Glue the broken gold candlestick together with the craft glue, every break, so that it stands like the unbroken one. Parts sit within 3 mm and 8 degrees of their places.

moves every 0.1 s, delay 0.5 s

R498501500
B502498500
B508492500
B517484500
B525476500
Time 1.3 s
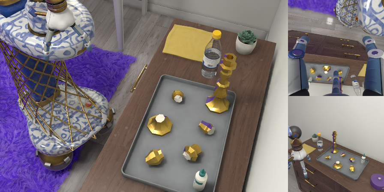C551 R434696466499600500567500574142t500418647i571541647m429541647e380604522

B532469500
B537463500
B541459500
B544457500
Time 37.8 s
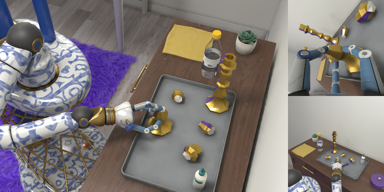C551 R511736423596518519482598498043t500470646i526513646m474514646e368725396

hold
R499500501500500500500
hold
hold
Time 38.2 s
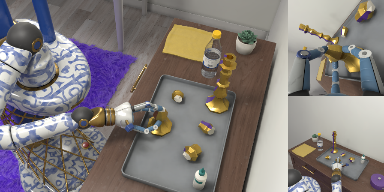C551 R511737423597518519482598498043t500468646i525512646m474513646e368725396

hold
Rt500506498i498498499m504495498
Rt500501500i499500500m501499500
Rt500499500i501500500m499500500
Rt500498500i501501500m499500500
Rt500498500i502501500m498501500
Rt500498500i503501500m498501500
Rt500495500i506503500m495503500
Rt500496500i505504500m496503500
Rm497503500
hold
Ri501502500
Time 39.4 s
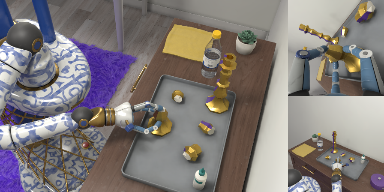C551 R511737423597518519482598498048t500466646i527514646m472514646e368725396

Rm499501500
hold
hold
R494500500
R481499495499500501500
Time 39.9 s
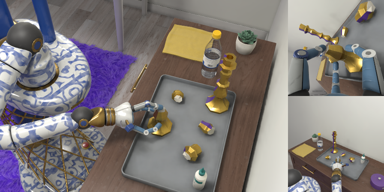C551 R511737423597518519482598498059t500462646i532518646m468518646e368725396

R473495486495501503500
R477491472488502507500
R487488462482502511500
R496487455477503513500
R501487454475504514500
R505489457474505514500
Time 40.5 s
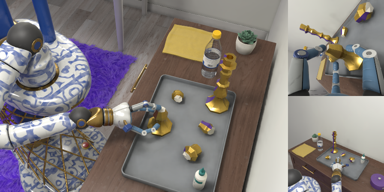C551 R508736422596518519482598498060t500462646i533519646m467519646e365722396

R509492461473506514500
R512495465472506514500
R515498470473507513500e550477487
R518502475473508512500
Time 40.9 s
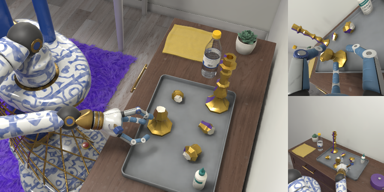C551 R501733409594533511470593480060t500462646i533519646m467519646e361696390

R521506480473509512500
R525509486474510512500
R529511492475511511500
R533515497475512511500e590513503
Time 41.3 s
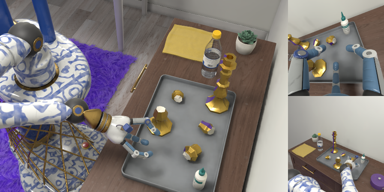C551 R504729390585551489451571450060t500462646i533519646m467519646e372673386

R533517501478512510500
R528516502484509507500
R519513501490506504500
R510510500494504502500
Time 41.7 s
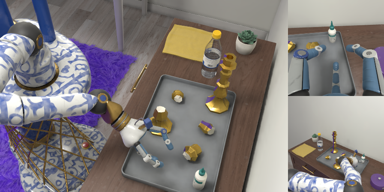C551 R513730378573555459435538434060t500462646i533519646m467519646e394667382

R504507501
R500503501499501501500
hold
R499501501
